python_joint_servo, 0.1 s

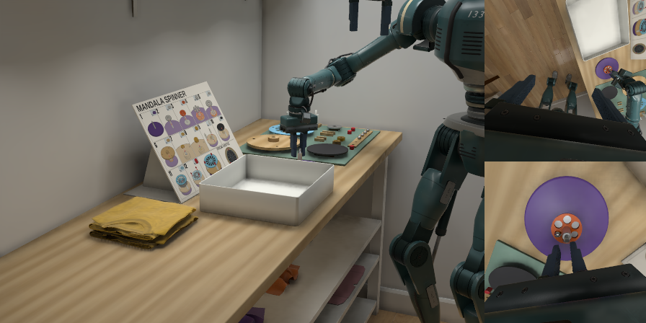R joints 36 45 -45 90 -126 91 -54, 463 -306 55, -1 -1 -100, 99 -12 -1, 20. L joints 128 10 -110 62 -51 97 -132, 507 51 478, 0 0 -100, 0 -100 0, 110. Torso joints 446. Base. Camera 1766 1499 668, -50 -82 -28, -86 52 0
right.servo_j([0.620, 0.784, -0.777, 1.566, -2.192, 1.591, -0.934])
right.gripper.move(0.020)
left.servo_j([2.233, 0.166, -1.925, 1.083, -0.897, 1.697, -2.300])
left.gripper.move(0.110)
torso.move(0.446)
base.move(0.000, 0.000, 0.000)

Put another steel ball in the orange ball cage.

right.servo_j([0.561, 0.898, -0.727, 1.708, -2.118, 1.601, -0.906])
